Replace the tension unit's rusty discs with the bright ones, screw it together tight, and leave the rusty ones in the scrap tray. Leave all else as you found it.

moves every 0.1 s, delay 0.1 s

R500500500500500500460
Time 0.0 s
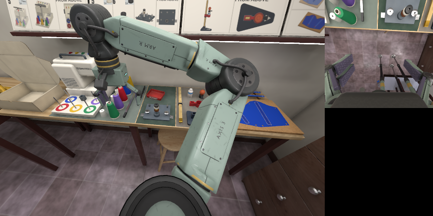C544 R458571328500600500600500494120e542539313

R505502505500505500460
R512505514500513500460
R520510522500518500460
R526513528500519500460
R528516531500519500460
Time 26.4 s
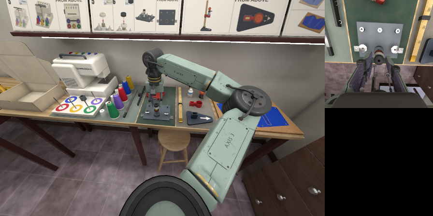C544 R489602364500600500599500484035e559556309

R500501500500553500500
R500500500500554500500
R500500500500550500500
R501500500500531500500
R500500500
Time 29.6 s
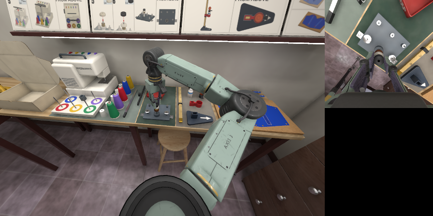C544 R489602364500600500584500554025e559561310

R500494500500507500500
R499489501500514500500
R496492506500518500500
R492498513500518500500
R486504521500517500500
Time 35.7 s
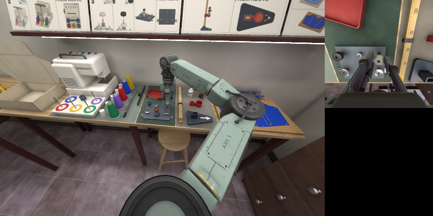C544 R506614381500600500599500489027e560564310

R500513499
R500508500
hold
hold
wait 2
R500501500500500500512
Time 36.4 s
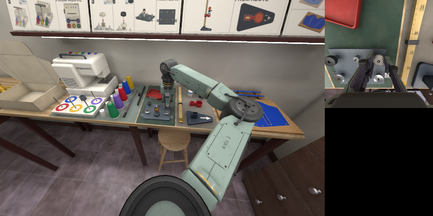C544 R506619381500600500599500490027e561567310

hold
hold
hold
hold
hold
R500493500
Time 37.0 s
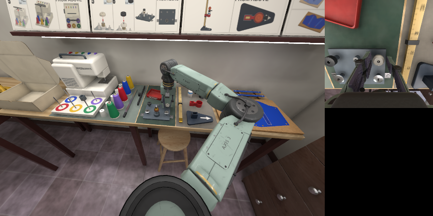C544 R506619381500600500599500490039e561567310

R500482500
R497472497
R492468492
R486471485
R479476479
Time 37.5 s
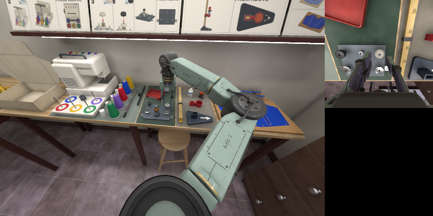C544 R504609379500600500599500490039e560562309

R475482474
R473489473
R477494477
R483498483
R489509490
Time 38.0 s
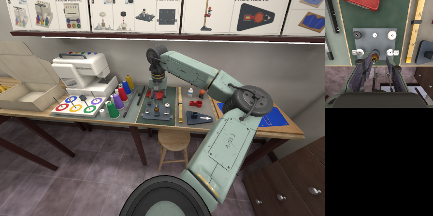C544 R492600367501600501599499490039e559556309

R495523495
R499526499
R500518500
R500507500
R501502500
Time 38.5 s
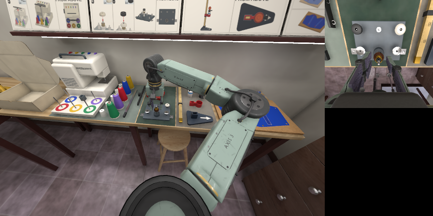C544 R489609364500600500599500490039e560560309

hold
hold
hold
R500500500500500500461
hold
hold
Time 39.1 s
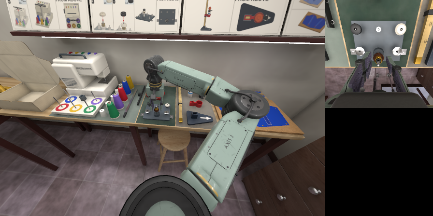C544 R489609364500600500599500490038e560560309

hold
hold
hold
hold
hold
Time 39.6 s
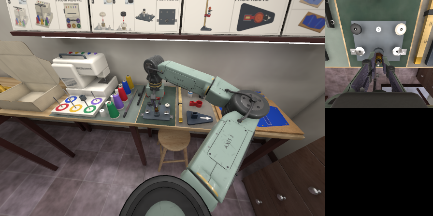C544 R489609364500600500599500490016e560560309

R500495500
R500487500
R500479500e498487498
R500475500e497485498
R500479503e496489500
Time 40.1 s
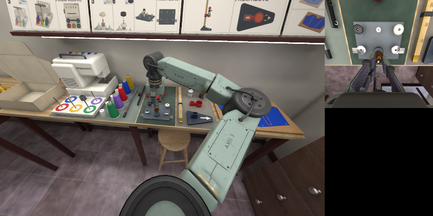C544 R489604364500600500599500489016e559558309

R500490509
R501500516
R503507524
R503511528
R503516529
